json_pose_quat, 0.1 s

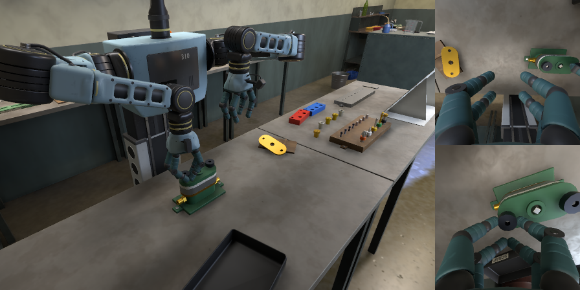R 338 -151 119, 10 -4 -99, 31 95 -1, 24, tips 19 -20 131, 19 20 131, -19 6 127, -19 -7 127. L 328 72 233, 0 0 -100, 0 -100 0, 38, tips 19 27 131, 19 -27 131, -19 -27 131, -19 27 131. Base. Camera 834 -503 554, -63 60 -49, 70 72 -2
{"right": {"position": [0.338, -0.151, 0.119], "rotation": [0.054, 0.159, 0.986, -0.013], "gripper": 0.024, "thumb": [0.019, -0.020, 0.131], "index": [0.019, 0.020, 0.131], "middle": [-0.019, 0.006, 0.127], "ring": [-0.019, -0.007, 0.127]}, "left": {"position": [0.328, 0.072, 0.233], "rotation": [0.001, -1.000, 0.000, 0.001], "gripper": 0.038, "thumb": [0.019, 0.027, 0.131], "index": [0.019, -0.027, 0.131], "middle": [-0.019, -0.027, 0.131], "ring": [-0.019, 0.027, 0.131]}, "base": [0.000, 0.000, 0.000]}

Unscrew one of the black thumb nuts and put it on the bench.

{"right": {"position": [0.338, -0.152, 0.120], "rotation": [0.053, 0.190, 0.980, -0.014], "gripper": 0.031, "thumb": [0.019, -0.025, 0.131], "index": [0.019, 0.025, 0.131], "middle": [-0.019, 0.014, 0.128], "ring": [-0.019, -0.014, 0.128]}, "left": {"thumb": [0.019, 0.026, 0.130], "index": [0.019, -0.028, 0.131], "middle": [-0.019, -0.028, 0.131], "ring": [-0.019, 0.028, 0.131]}}
